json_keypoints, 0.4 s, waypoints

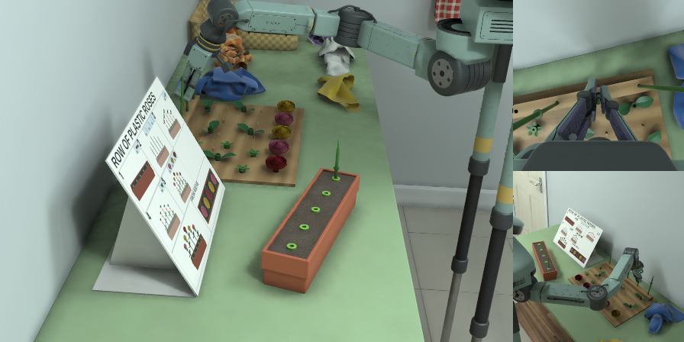R 902 -182 94, 41 -10 -91, -24 -97 -1, 5. Base. Camera 603 1711 806, 5 -89 -44, -100 -7 3
{"arm": {"points": [852.6, -170.3, 202.5, 904.7, -169.6, 93.7, 898.7, -194.2, 93.5]}, "base": [0.0, 0.0, 0.000]}

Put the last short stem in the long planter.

{"arm": {"points": [848.7, -163.6, 263.0, 900.1, -165.9, 154.1, 895.3, -185.3, 154.1]}, "base": [-0.1, 0.0, 0.000]}
